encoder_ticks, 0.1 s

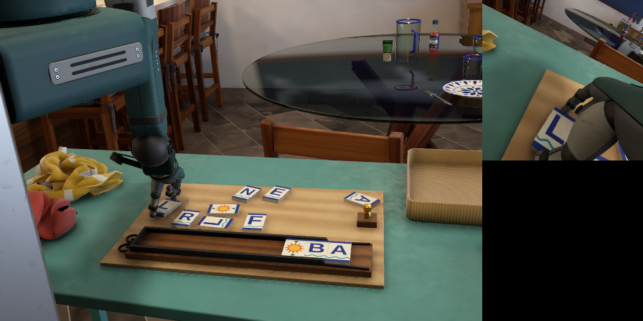R joints -36 93 88 -41 26, 452 315 23, -7 27 -96, 96 27 1, 44, tips 19 7 124, 15 88 125, 6 44 67. Torso joints 943. Base. Camera -256 -573 590, 68 62 -39, 65 -76 -7
1643,3103,3050,1582,2339,44,19,7,124,15,88,125,6,44,67,943,0,0,2048

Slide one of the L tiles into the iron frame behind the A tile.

1631,3090,3040,1632,2166,29,13,12,124,16,82,125,6,44,68,943,0,0,2048
